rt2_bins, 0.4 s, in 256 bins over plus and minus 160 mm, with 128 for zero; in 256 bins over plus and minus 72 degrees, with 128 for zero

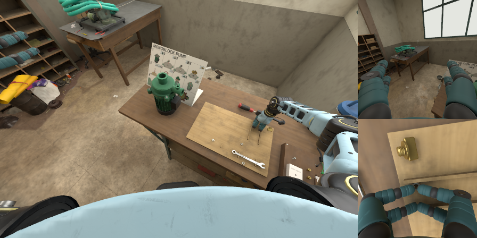R 458 -529 4, 0 0 -100, -77 64 0, 4, tips 19 -12 108, 19 8 108, -19 7 108, -19 -6 108. L 477 425 528, 100 4 -7, 3 -99 -14, 112, tips 19 66 131, 19 -66 131, -19 -66 131, -19 66 131. Base. Camera 121 -5 675, 53 -4 -84, -8 -100 0

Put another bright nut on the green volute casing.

0 128 128 135 128 128 128 252 128 128 128 128 129 129 128 128 129 128 128 129 128 128 128 128 128 128 0 128 128 128 128 128 128 128 128 128 128 128 128 128 128 128
